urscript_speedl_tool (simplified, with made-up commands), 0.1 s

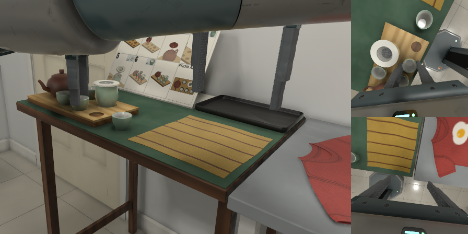R 103 111 465, 0 100 0, 81 0 -59, 128. L -244 219 755, 0 100 0, -9 0 -100, 48. Base. Camera 271, 2 32 95, 100 -6 0

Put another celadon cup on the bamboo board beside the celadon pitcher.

right: speedl(in_tool([0.000, 0.000, 0.000, 0.00, 0.00, 0.00]), a=5)
right: rq_move(0)
left: speedl(in_tool([0.000, 0.000, 0.000, 0.00, 0.00, 0.00]), a=5)
left: rq_move(168)
set_base([0.000, 0.000, 0.00])
